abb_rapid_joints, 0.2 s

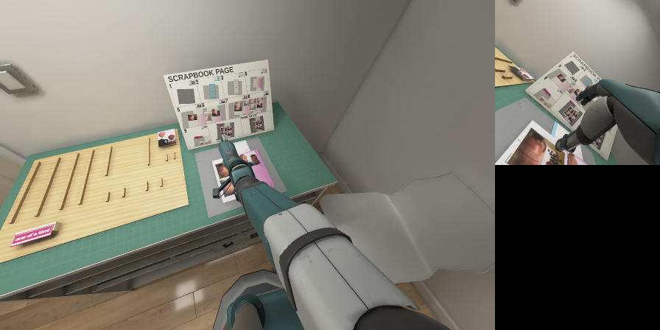R joints -98 22 115 -32 0, -42 643 96, -8 62 -78, -10 77 63, 84, tips 15 -3 124, 21 96 125, 4 96 125. Torso joints 485. Base. Head 77 55. Camera -44 244 576, 13 56 -82, 98 -22 0
MoveAbsJ [-97.7,22.0,114.6,-32.3,0.1], vmax, fine, tool0;
g_MoveTo 84.3;
Set_thumb [15.2,-3.3,124.2];
Set_index [21.4,96.1,125.3];
Set_middle [4.1,96.0,124.9];
Set_torso [485.2];
Set_base [0.0,0.0,0.0];
Set_head [77.3,55.0];

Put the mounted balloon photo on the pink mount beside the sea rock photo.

MoveAbsJ [-97.8,23.6,114.4,-36.9,0.0], vmax, fine, tool0;
Set_thumb [15.4,-2.8,124.2];
Set_middle [4.2,96.1,125.0];
Set_base [0.2,0.0,0.0];
